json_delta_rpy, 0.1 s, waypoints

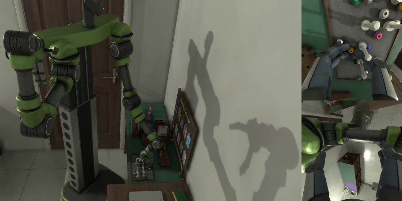R 188 -405 1668, -23 36 -90, 56 -71 -43, 126, tips 0 -75 146, 12 74 147, -12 74 147. L 419 128 743, 3 -2 -100, -80 -60 -2, 13, tips 0 16 146, 12 -14 147, -12 -14 147. Base. Camera 1021 -940 2165, -42 71 -56, 83 55 9

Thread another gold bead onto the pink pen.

{"right": {"position": {"x": 0.3, "y": -0.1, "z": -0.1}, "rotation": {"roll": -0.2, "pitch": 0.1, "yaw": 0.2}}, "left": {"position": {"x": 0.0, "y": -0.1, "z": -2.5}, "thumb": {"thumb_x": 0.0, "thumb_y": 0.1, "thumb_z": 0.0}, "index": {"index_x": 0.0, "index_y": -0.1, "index_z": 0.0}, "middle": {"middle_x": 0.0, "middle_y": -0.9, "middle_z": 0.0}}}
